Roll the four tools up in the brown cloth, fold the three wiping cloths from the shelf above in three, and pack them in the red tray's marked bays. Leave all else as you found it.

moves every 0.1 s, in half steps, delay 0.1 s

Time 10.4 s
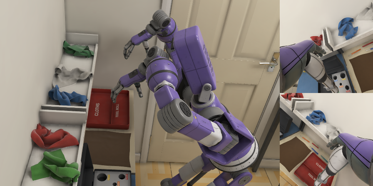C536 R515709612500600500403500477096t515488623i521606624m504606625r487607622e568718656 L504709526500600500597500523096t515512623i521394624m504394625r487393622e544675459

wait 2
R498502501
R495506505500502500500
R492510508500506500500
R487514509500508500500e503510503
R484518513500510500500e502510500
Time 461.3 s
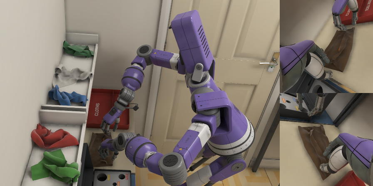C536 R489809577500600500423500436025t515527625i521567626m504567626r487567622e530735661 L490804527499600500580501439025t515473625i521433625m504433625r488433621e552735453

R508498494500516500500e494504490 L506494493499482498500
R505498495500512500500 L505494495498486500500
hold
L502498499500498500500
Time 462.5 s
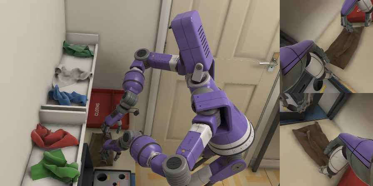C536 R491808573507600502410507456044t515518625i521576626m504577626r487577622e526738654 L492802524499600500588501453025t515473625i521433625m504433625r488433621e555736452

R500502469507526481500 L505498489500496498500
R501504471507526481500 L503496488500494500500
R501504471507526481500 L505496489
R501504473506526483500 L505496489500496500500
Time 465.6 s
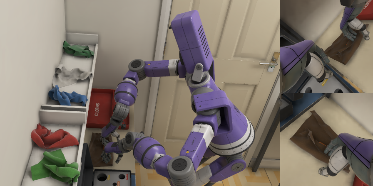C536 R492817562534594502406534493047t515516625i521577626m504577625r487578622e519743633 L494800519500600500591500459025t515473625i521433625m504433625r488433621e559734449

Rm500501500
hold
hold
hold
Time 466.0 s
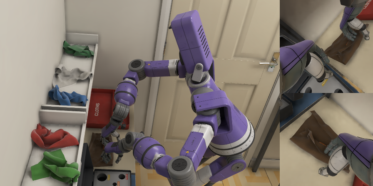C536 R492817562534594502406534493047t515516625i521578626m504578625r487578622e519743633 L494800519500600500591500459025t515473625i521433625m504433625r488433621e559734449

R496500499
R490500499
R487500501
R485500500
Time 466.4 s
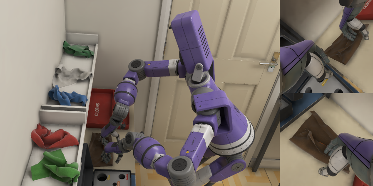C536 R491817562534594502406534493047t515516625i521577626m504578625r487578622e519743633 L494800519500600500591500459025t515473625i521433625m504433625r488433621e559734449

R485500500
R486502498
R487502501
R487502501500500498500
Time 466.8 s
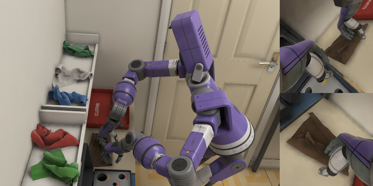C536 R488816562534594502406534493047t515516625i521577625m504578625r487578622e518743632 L494800519500600500591500459025t515473625i521433625m504433625r488433621e559734449

R487502501i500502500
R488502499
R488504499
R488504499
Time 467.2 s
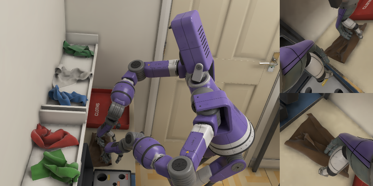C536 R486817562534594502406535493047t515516625i521578625m504578625r487578622e518743631 L494800519500600500591500459025t515473625i521433625m504433625r488433621e559734449

R488504499m500501500
R487504501
Ri501502500
hold
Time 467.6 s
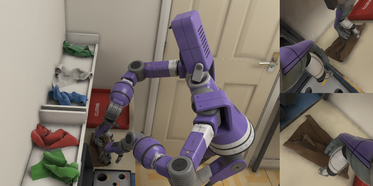C536 R483817561534594502406534493046t515516625i521576625m504577625r487578622e518743630 L494800519500600500591500459025t515473625i521433625m504433625r488433621e559734449

Ri501503500m500502500
hold
R500504500500500500500t500504500i500499501m500499501r500497500
R501492502500500502500t500506500i500497501m500496501r500495500
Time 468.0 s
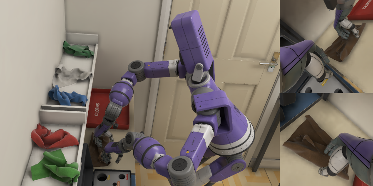C536 R483817562534594502406534493046t515516625i522576625m504577625r487578622e518743630 L494800519500600500591500459025t515473625i521433625m504433625r488433621e559734449

R503480505500500506500i500496501r500495500
R498470514499498512500t500505500i500495500m500495500r500495500
R497472526498496516500t500504499i499497499m500499499r500494500
R492478546497494520500t501510498i499494499m500497499r500494500e510480556
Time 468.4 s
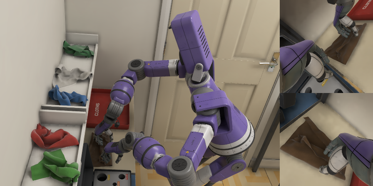C536 R483813563530595502405530492036t515521625i521572626m504573626r487573622e518742633 L494800519500600500591500459025t515473625i521433625m504433625r488433621e559734449

R492486556496492522500t500502500i500498500m500499500r500497500
R489490561496490522500t500505499i500496500m500498500r500502500
R490492562496490522500t499496501i500502501
R492494556497490520500i500502500m500499500
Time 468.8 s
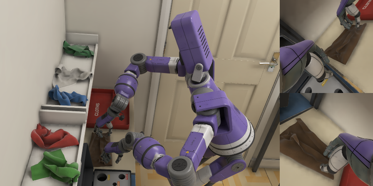C536 R480810573515599501402515487028t515527624i521568625m504571625r487568622e521739645 L494800519500600500591500459025t515473625i521433625m504433625r488433621e559734449

R494496546497492518500
R494496531499496512500
R496496524500498508500e511492521
R497498512
